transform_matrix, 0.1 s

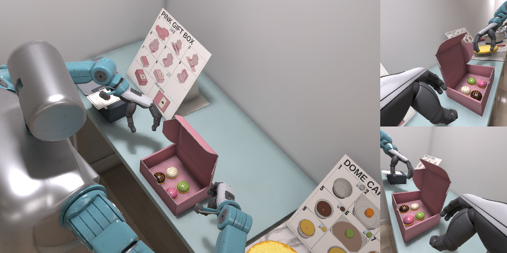R 440 -249 129, -7 45 -89, 91 40 13, 50, tips 15 14 124, 21 79 125, 4 79 125. L 474 87 128, -17 -43 -89, -80 59 -13, 50, tips 15 -14 124, 21 -79 125, 4 -79 125. Base. Camera -227 -692 1319, 51 43 -74, 73 -67 11
right matrix: -0.414 0.908 -0.071 0.440 0.797 0.399 0.453 -0.249 0.440 0.131 -0.889 0.129; gripper: 0.050; thumb: 0.015 0.014 0.124; index: 0.021 0.079 0.125; middle: 0.004 0.079 0.125
left matrix: -0.576 -0.800 -0.168 0.474 -0.688 0.585 -0.430 0.087 0.442 -0.132 -0.887 0.128; gripper: 0.050; thumb: 0.015 -0.014 0.124; index: 0.021 -0.079 0.125; middle: 0.004 -0.079 0.125
base: 0.000 0.000 0.000

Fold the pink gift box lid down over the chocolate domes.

right matrix: -0.512 0.844 -0.163 0.466 0.623 0.495 0.606 -0.251 0.592 0.208 -0.779 0.140; thumb: 0.016 0.014 0.124; middle: 0.004 0.079 0.126
left matrix: -0.633 -0.717 -0.293 0.501 -0.500 0.667 -0.552 0.084 0.591 -0.203 -0.781 0.139; index: 0.021 -0.080 0.125
